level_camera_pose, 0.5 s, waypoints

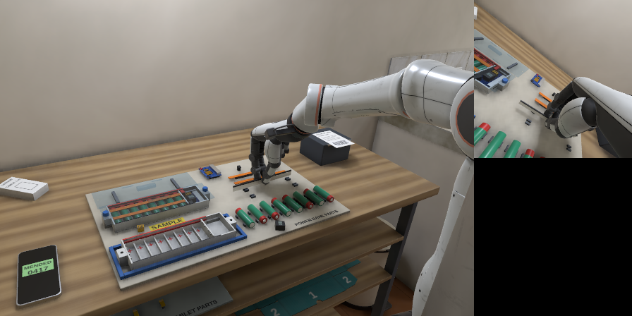R 92 487 877, -5 100 8, -50 -10 86, 0, tips 21 55 177, 34 74 178, 9 74 178, -14 59 81, -31 59 73. Base. Camera 1360, 2 45 89, 100 -4 0
R523622469495600508450490586000t500500500i500500500m500500500r500500500l500500500 B500500500

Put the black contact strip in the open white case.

R505619443495600508450490586000t501512496i498494498m499496498r500502498l500501498
